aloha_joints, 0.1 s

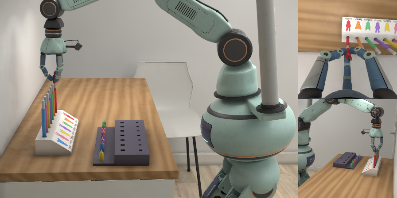R joints 11 42 62 1 67 -74, 609 -121 187, 1 0 -100, 47 88 0, 7, tips 0 -11 146, 11 7 147, -9 5 146. Torso joints 276. Base. Camera 414 1594 558, -9 -96 -26, -100 9 2
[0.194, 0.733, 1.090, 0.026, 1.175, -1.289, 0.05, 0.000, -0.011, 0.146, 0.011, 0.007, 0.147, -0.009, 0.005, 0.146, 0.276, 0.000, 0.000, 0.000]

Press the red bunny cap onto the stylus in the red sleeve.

[0.194, 0.734, 1.095, 0.026, 1.169, -1.289, 0.00, -0.002, -0.002, 0.142, -0.001, -0.001, 0.140, 0.008, -0.001, 0.136, 0.276, 0.000, 0.000, 0.000]
